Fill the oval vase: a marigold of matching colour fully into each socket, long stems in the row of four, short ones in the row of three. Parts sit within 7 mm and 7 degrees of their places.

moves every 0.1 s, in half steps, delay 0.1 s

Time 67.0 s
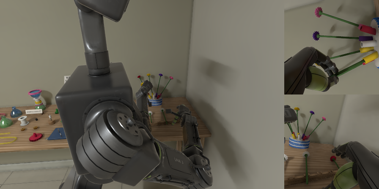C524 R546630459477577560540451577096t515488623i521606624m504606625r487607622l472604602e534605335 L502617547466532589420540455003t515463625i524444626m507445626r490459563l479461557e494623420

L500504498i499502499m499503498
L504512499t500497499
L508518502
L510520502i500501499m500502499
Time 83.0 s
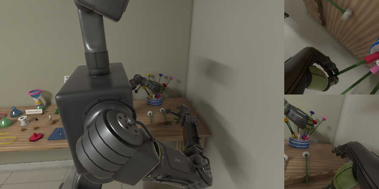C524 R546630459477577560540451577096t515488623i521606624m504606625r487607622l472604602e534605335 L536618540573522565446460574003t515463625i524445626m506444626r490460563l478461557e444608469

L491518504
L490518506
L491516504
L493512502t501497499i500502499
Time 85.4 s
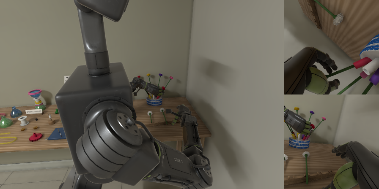C524 R546630459477577560540451577096t515488623i521606624m504606625r487607622l472604602e534605335 L534624542573522565446460574020t515471624i524436626m507436626r490460566l479461560e444609468

hold
hold
hold
hold
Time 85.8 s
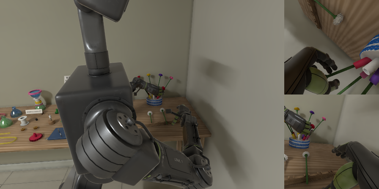C524 R546630459477577560540451577096t515488623i521606624m504606625r487607622l472604602e534605335 L534624542573522565446460574020t515471624i524436626m507436626r490460566l479461560e444609468

hold
hold
hold
hold
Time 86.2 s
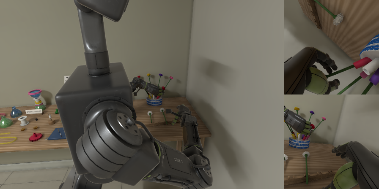C524 R546630459477577560540451577096t515488623i521606624m504606625r487607622l472604602e534605335 L534624542573522565446460574020t515471624i524436626m507436626r490460566l479461560e444609468

hold
hold
hold
hold
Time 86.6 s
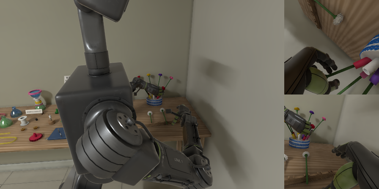C524 R546630459477577560540451577096t515488623i521606624m504606625r487607622l472604602e534605335 L534624542573522565446460574020t515471624i524436626m507436626r490460566l479461560e444609468

hold
hold
hold
hold
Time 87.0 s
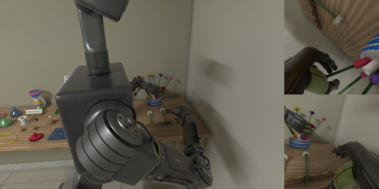C524 R546630459477577560540451577096t515488623i521606624m504606625r487607622l472604602e534605335 L534624542573522565446460574020t515471624i524436626m507436626r490460566l479461560e444609468

hold
hold
L492496492498500500500e501506494
L484496488496498499500
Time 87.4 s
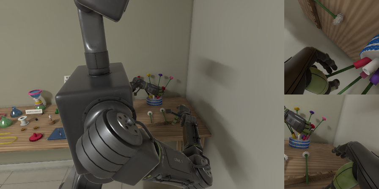C524 R546630459477577560540451577096t515488623i521606624m504606625r487607622l472604602e534605335 L534624542573522565446460574020t515471624i524436626m507436626r490460566l479461560e444609468

L476498480490496500500
L471496475482492500500
L472496473473490500500
L474498471467488500500
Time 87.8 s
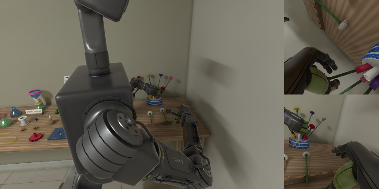C524 R546630459477577560540451577096t515488623i521606624m504606625r487607622l472604602e534605335 L529624538571527565443467575020t515471624i524436626m507436626r490460566l479461560e441611465

L476500472465486500500
L478500472465486500500
L478500472465488500500
L478500470465488500500
